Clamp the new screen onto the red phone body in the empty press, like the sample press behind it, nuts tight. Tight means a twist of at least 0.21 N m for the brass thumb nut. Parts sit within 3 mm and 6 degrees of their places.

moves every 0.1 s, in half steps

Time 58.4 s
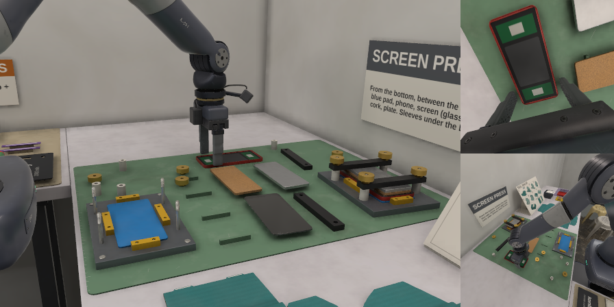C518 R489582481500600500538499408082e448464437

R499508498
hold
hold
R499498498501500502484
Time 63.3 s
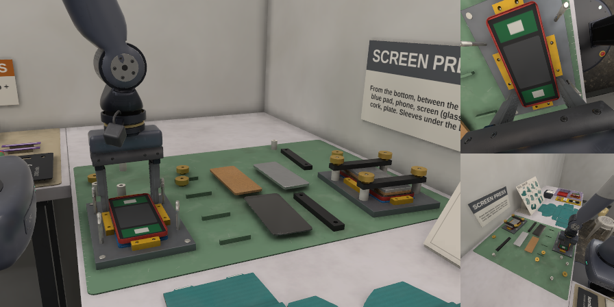C518 R458578412500600500408500462072e438438402

R500502500
R500506500
hold
hold
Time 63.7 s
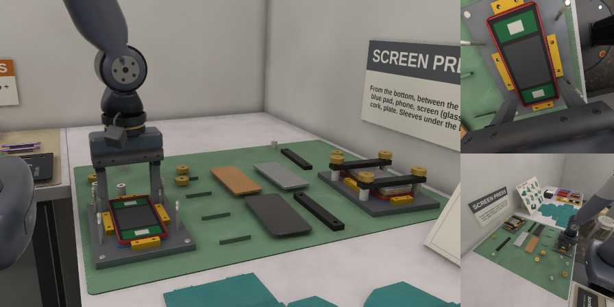C518 R458579412500600500408500462072e438439402

hold
hold
hold
R499500498500500500510
R499500498500500500505
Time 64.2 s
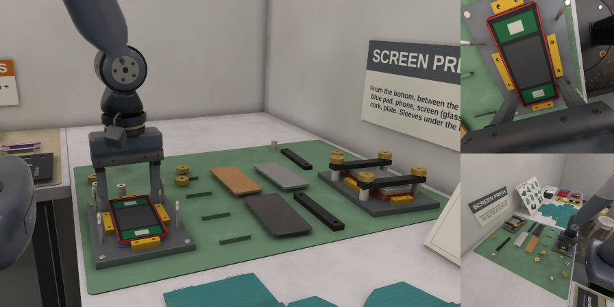C518 R458579412500600500408500462077e438439402

hold
hold
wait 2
R499470498
R502442499
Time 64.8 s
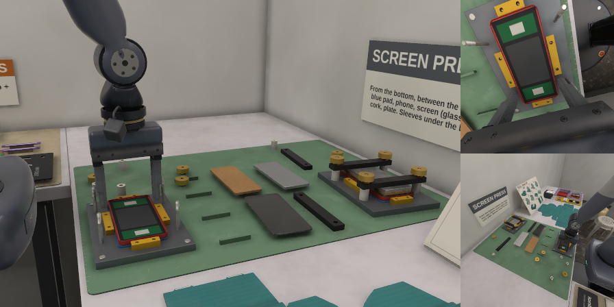C518 R458575412500600500407500462077e436437401

R510432499
R526438499500502500503
R560466498500504500500
R592494496498504501500
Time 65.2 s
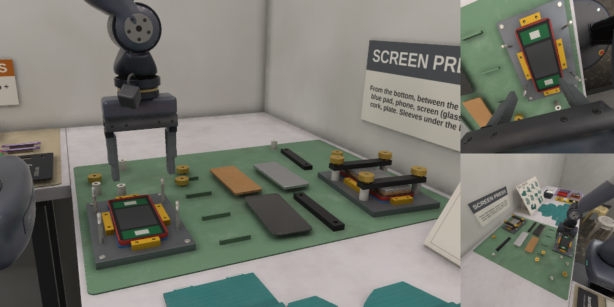C518 R467565412500600500407500464080e426433395

R615512498498504501500
R623522498500506500500
R625526497502506499500
R626526499500506497500
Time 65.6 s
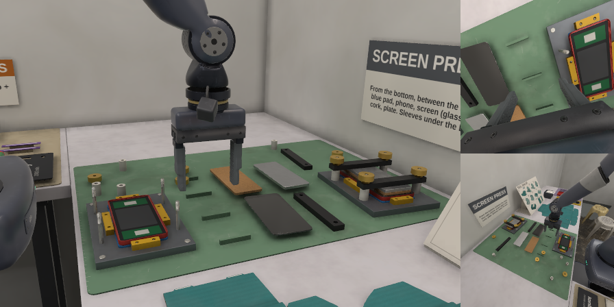C518 R495570411500600500405500468080e445441397

R621524498499506498500
R615522498
R595518499502504499500
R565512499
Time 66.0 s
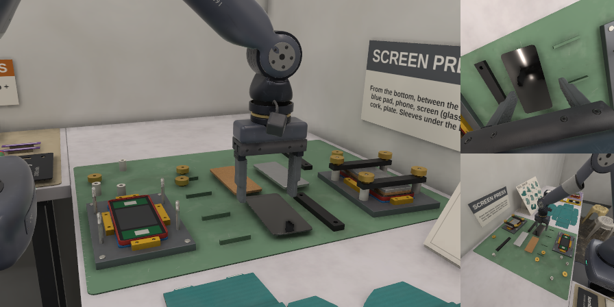C518 R518575411499600500404499471080e460453398

R534506499
hold
R499498498
R499498498
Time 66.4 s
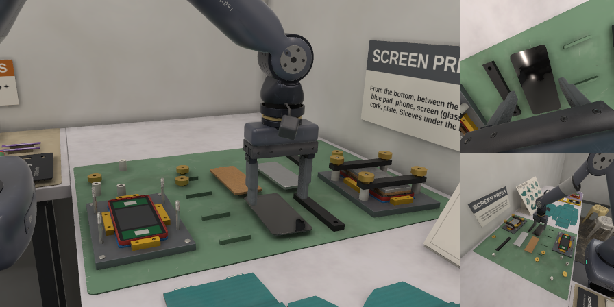C518 R521575411500600500404500471080e463456398

R499502498
R496520501
R493536504
R495530504
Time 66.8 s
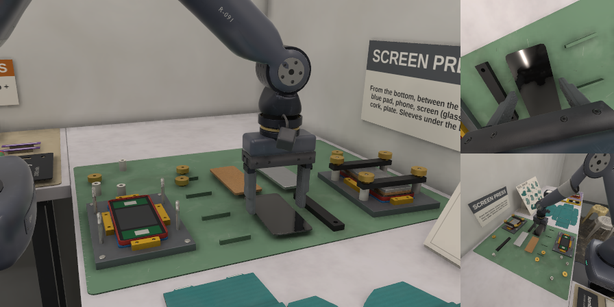C518 R520580412500600500404500471080e465458399

R498514501499500498500
R499504498
hold
hold
R499498498500500500485
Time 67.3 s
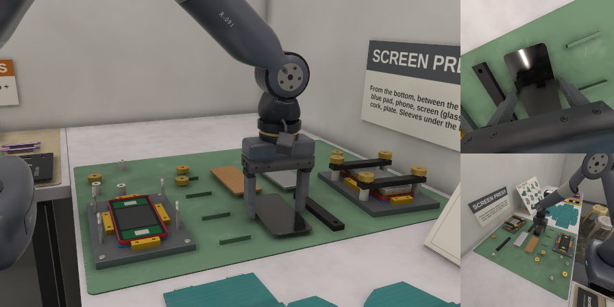C518 R520582412500600500404500471080e466459399

hold
hold
hold
hold
R500498500500500500495
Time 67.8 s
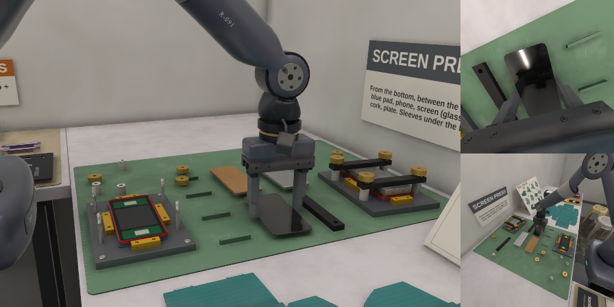C518 R520581412500600500404500471068e466459399

hold
hold
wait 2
R496498498
hold
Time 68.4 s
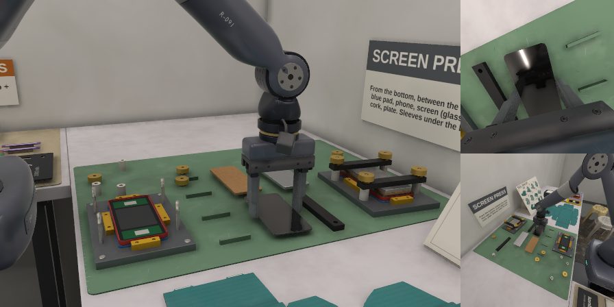C518 R520581412500600500404500471068e466459399

hold
hold
R487474498
R471450494
R440446486500498500500
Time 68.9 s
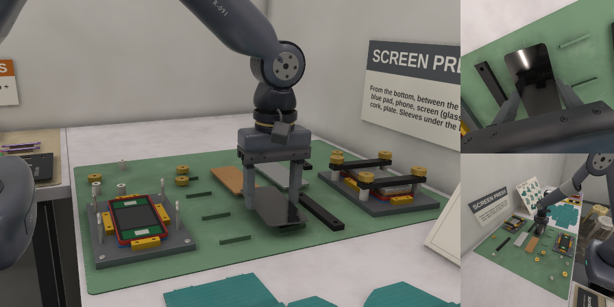C518 R517576411500600500404500471068e462454398

R412456481500496500500
R391462478501494502500
R381464476501494502500
R375466476500494500500
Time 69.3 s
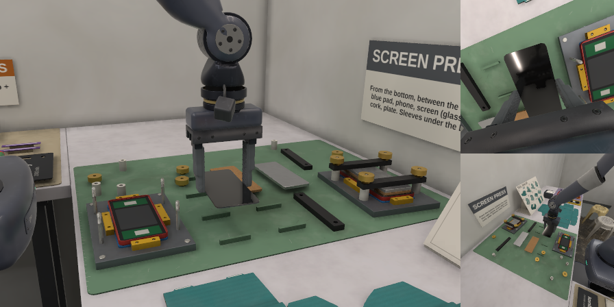C518 R495567407501600500405501467068e445441395

R377470475498494501500
R384480477500496503500
R399496479501496502500
R423522485500496500500
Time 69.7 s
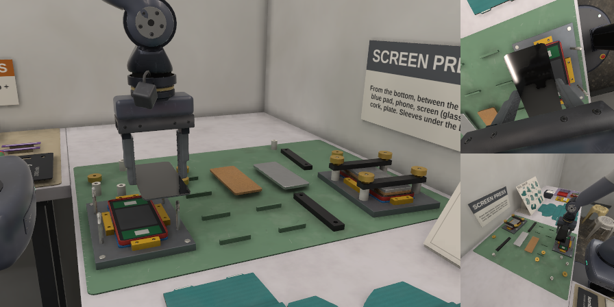C518 R469563402501600500407501464068e427432391

R448546489
R475558495
R493556498
R500534497
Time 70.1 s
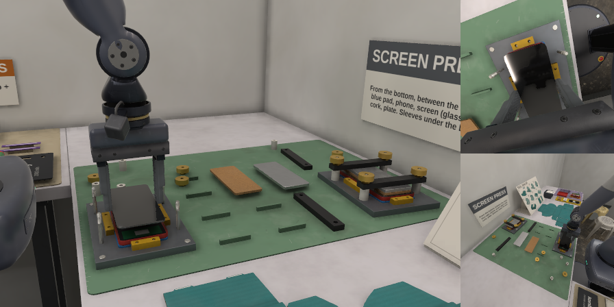C518 R462574401500600500407500463068e435436394

hold
hold
R500498500
hold
hold
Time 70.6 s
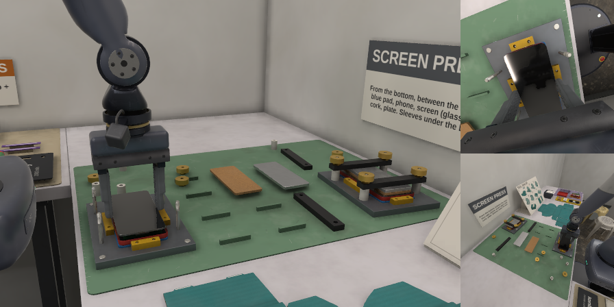C518 R463576401500600500407500463068e437437394

hold
R501500502
hold
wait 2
R500502500
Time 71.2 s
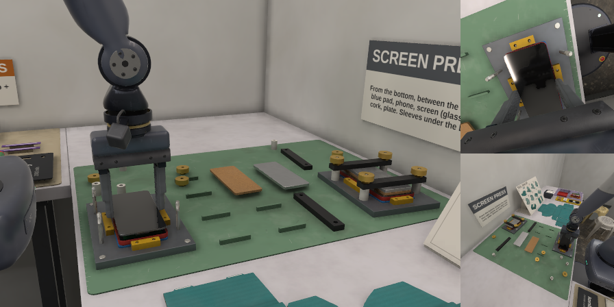C518 R463576401500600500407500463068e437437394

R500506500
R500508500
R500506500
R499504498
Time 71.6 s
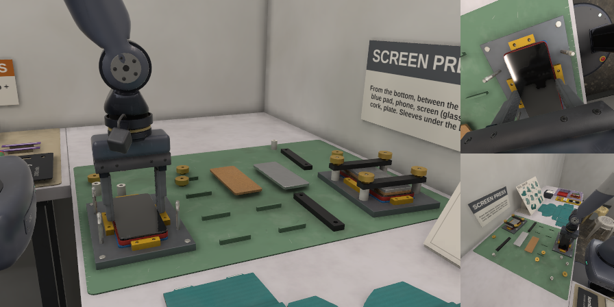C518 R463578401500600500407500463068e439438395

hold
R499500498
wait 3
R499500498500500500510
R499500498500500500506
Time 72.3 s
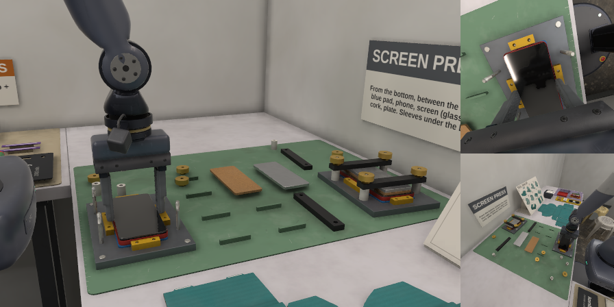C518 R463578401500600500407500463070e439438395

hold
R500500500
hold
hold
R507474505
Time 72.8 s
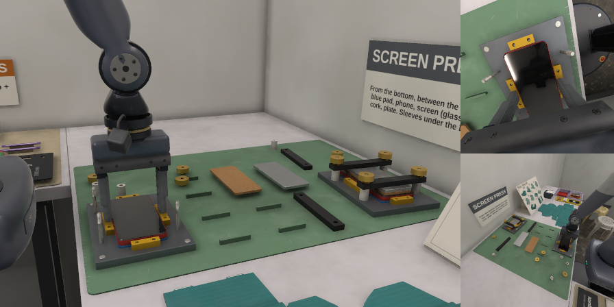C518 R463577401500600500407500463074e439438395

R513452515
R525448531
R541460547500498500494
R558472566
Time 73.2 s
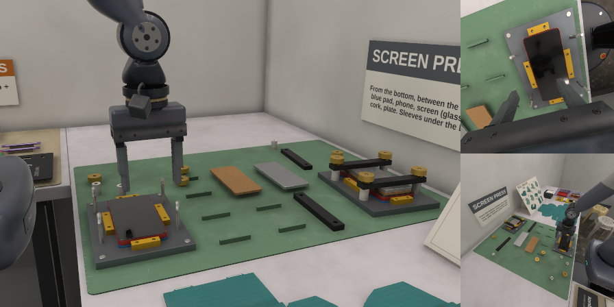C518 R470567410500600500407500462068e431434395

R570484583
R575494589
R579502590
R579508590
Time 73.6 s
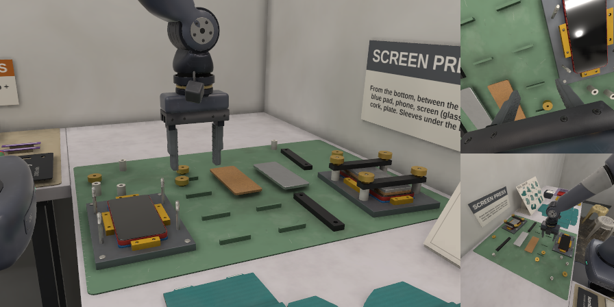C518 R487566429500600499407500462068e439440404

R575512589
R566516578
R555522563502498499500
R538532544
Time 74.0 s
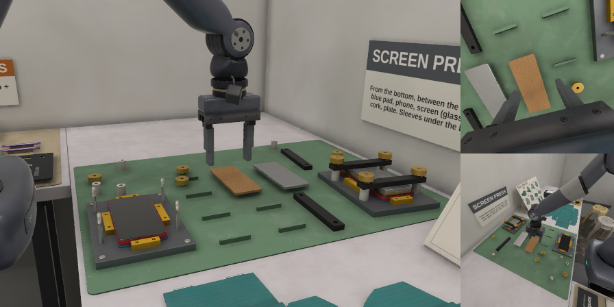C518 R500570444500600499408500462068e450450414

R524536527
R512522514
R503506503
hold
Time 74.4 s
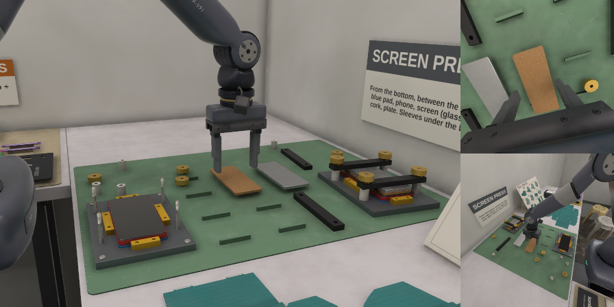C518 R503575448500600500408500461068e454455418

hold
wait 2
R499498496
hold
hold
